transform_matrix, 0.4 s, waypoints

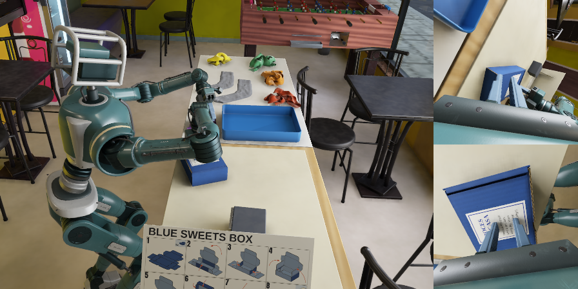R 381 -156 90, 1 0 -100, -99 16 -1, 30. L 525 16 147, -7 -77 -64, -5 -64 77, 16. Base. Camera -182 -1311 964, 41 74 -54, 88 -47 3
right matrix: -0.159 -0.987 0.008 0.381 -0.987 0.159 -0.002 -0.156 0.000 -0.008 -1.000 0.090; gripper: 0.030
left matrix: 0.997 -0.048 -0.068 0.525 -0.083 -0.638 -0.765 0.016 -0.006 0.768 -0.640 0.147; gripper: 0.016
base: 0.000 0.000 0.000

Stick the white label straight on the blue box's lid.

right matrix: -0.159 -0.987 0.004 0.411 -0.987 0.159 0.001 -0.161 -0.002 -0.004 -1.000 0.083
left matrix: 0.997 -0.048 -0.068 0.525 -0.083 -0.638 -0.765 0.016 -0.007 0.768 -0.640 0.147
